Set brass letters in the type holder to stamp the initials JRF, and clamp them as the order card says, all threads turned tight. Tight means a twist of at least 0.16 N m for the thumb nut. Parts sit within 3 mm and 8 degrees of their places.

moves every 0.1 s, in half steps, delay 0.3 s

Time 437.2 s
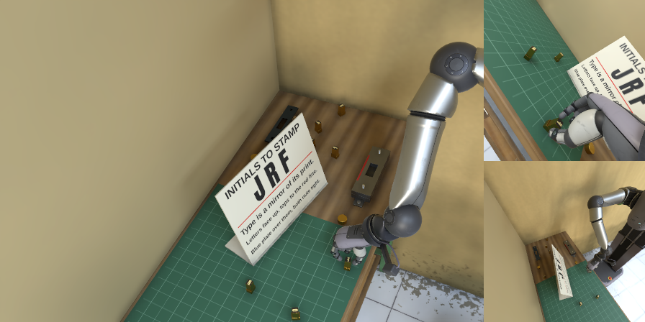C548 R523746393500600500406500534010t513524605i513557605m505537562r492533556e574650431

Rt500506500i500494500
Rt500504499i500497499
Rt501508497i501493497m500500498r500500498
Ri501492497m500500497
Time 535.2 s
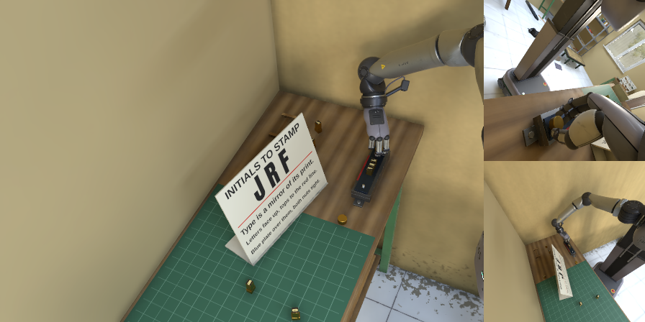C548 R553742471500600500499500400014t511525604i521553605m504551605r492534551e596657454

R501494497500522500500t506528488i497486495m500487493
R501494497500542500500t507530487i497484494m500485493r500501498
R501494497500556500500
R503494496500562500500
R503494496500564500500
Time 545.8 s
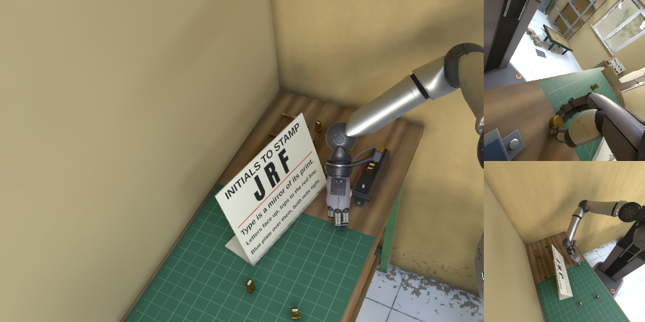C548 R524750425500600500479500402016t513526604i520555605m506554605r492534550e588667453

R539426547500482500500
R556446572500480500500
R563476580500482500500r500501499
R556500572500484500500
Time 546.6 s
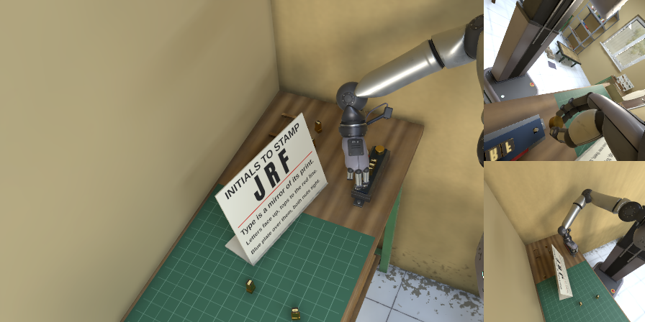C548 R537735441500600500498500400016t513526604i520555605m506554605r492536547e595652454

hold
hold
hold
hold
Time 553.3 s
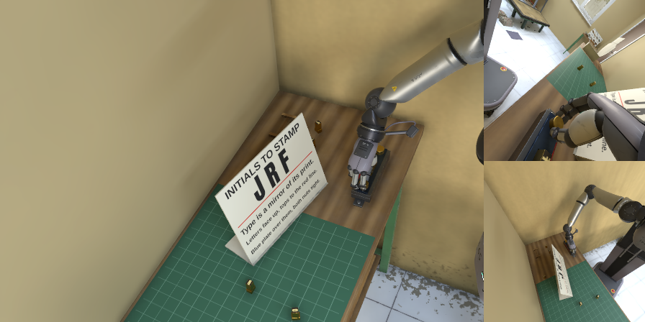C548 R539742443500600500443500418016t512525605i520554605m505553605r492537546e602647452

R498498501500378500500t500496500i500505500m500504500
R497498499500370500500t500496500i500505500m500505500r500499504
R497498499500368500500
R497498499502368499500r500499504
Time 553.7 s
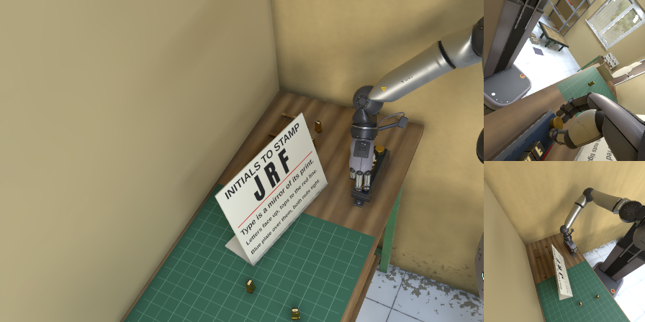C548 R539741443500600500479500402021t512522605i520556605m505555605r492537546e598652454

R498498496502368499500i499500500r500499504
R500498496502368499500m501500500r500499504
R500498496502368499500r500499504e469526494
R501500497502368499500
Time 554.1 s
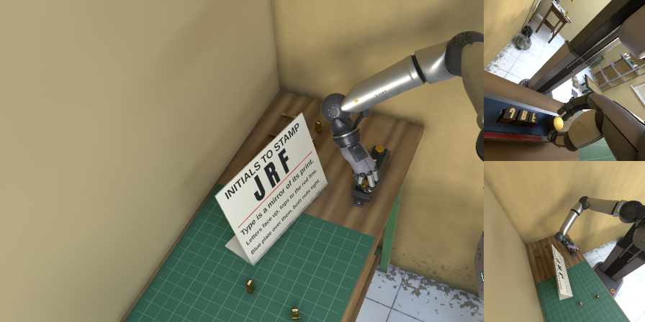C548 R539741443499600500558500418029t512519605i520561605m505560605r492535550e587662454

R501500497501368497500
R501498497500368500500
R500498496500368500500
R500498496500368500500
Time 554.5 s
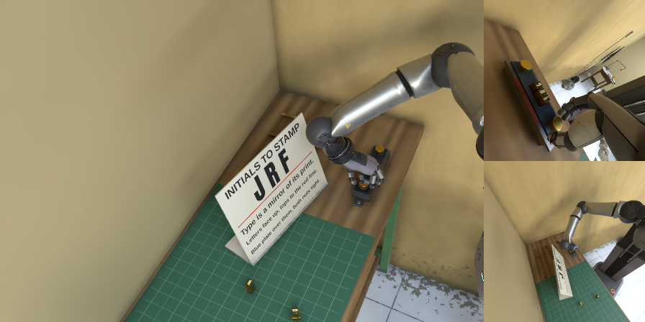C548 R539741443500600500599500489029t512518605i520560605m506560605r492534555e581667453

R501498497500368500500
R501498497500368500500
R503498496500368500500
R503498496502368499500
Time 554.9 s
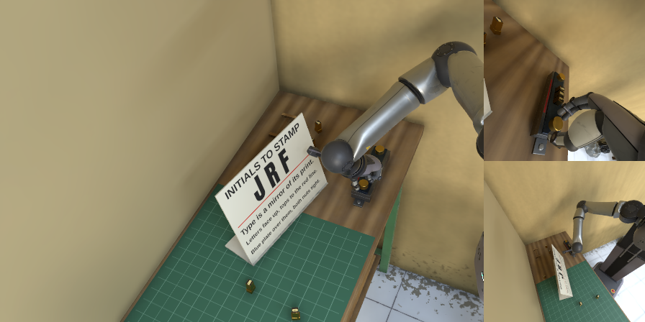C548 R539741443500600500575500566029t512518605i520560605m506560605r492534555e582665454

R504498498500368500500
R502498499500368500500e577422486
R503498501500368500500
R501498502500368500500
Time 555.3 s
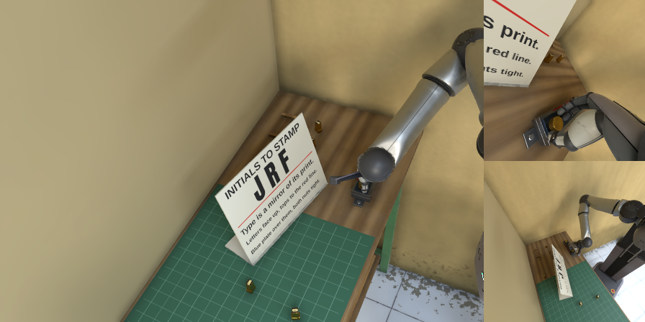C548 R539741443500600500501500600029t512518605i520560605m506560605r492534555e593658454

R499498503500368500500
R499498503500368500500
R498500501500368500500
R499500503498368501500
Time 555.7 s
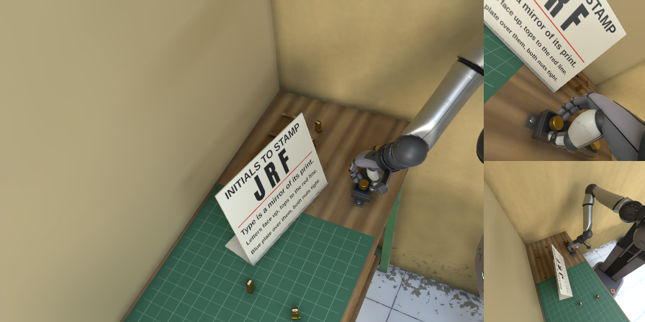C548 R540741443500600500427500568029t512518605i520560605m506560605r492534555e606645451

R499500503498368501500e469498510
R497500499498378501500
R496500497499394498500
R496498497499432498500
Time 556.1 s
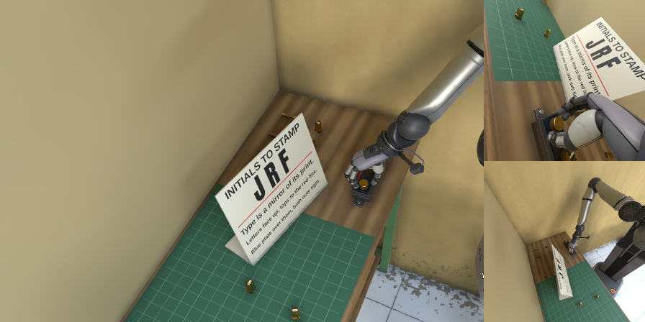C548 R540741443500600501400500491029t512518605i520560605m506560605r492534555e606638450

R499498498499468498500
hold
hold
hold
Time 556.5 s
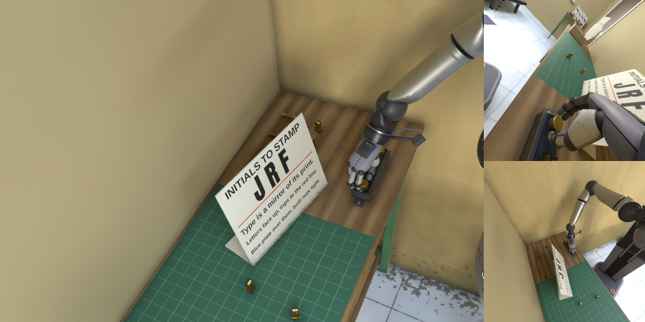C548 R539741443500600500428500431029t512518605i520560605m506560605r492534555e601642452

hold
hold
R498500496t500506500i500495500m500495500
R498502496
Rt500506500i500495500m500495500
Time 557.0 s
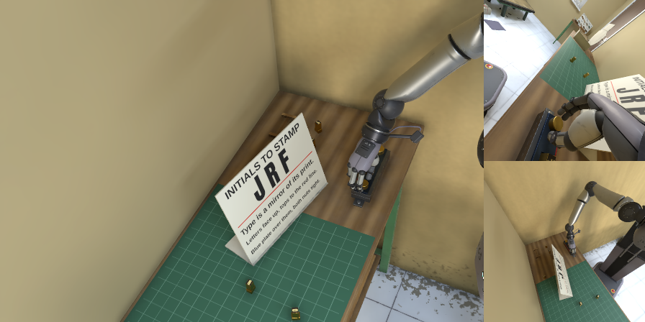C548 R539741443500600500430500428029t512518605i520560605m506560605r492534555e601642452

R499502498t500501500i500495500m500495500
Ri500495500m500495500
Rt500502500i500499500m500499500
Rt501509498i500498499m499498499
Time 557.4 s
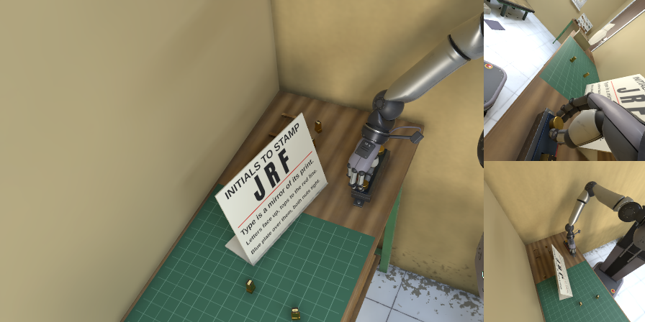C548 R539742443500600500430500428020t512523605i520555605m506555605r492534555e601642452

R502500499500506500500t502515496i499496498m499496498r500500498
R503500501500536500500t502517495i499493498m499494497
R504500500500572500500i499493498m500494497r500500497
R504498498500606500500i499492498m500493497
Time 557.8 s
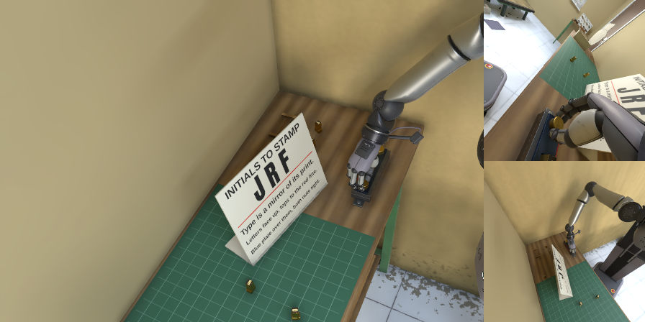C548 R539742443500600500430500429017t512523605i520554605m505553605r492534555e601642452

R504498498502622499500r500500498
R504498498502630499500r500500498e536502490
R503498496500632500500
R503498496500632500500r500500498
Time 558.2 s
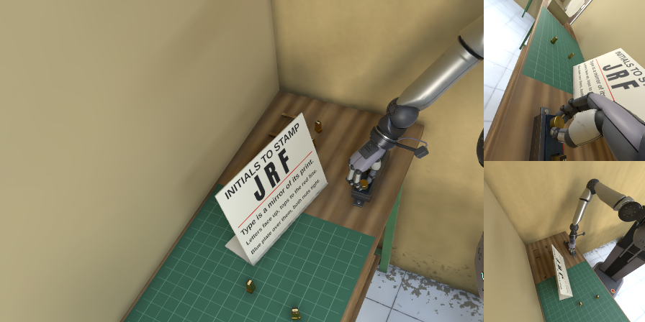C548 R539742443500600500405500468016t512525604i520554605m505554605r492534552e604639451

R502498495500630500500
R500498496502630499500r500500498
R500496496502632499500
R498496496502632499500
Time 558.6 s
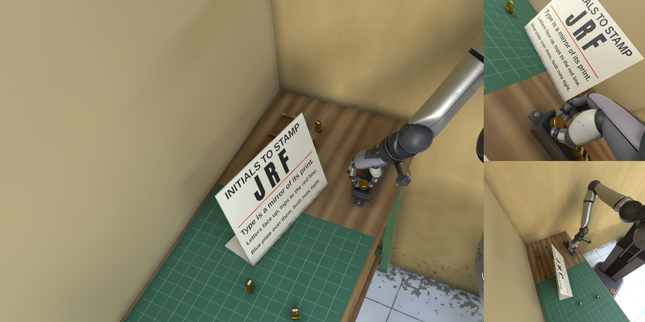C548 R540742443500600500413500549015t512526604i520554606m505554605r492534550e609642450

R496496497502632499500t502513496i498490497r500501499
R496496497502630499500
R496496497502630499500
R496498497502630499500e435542496
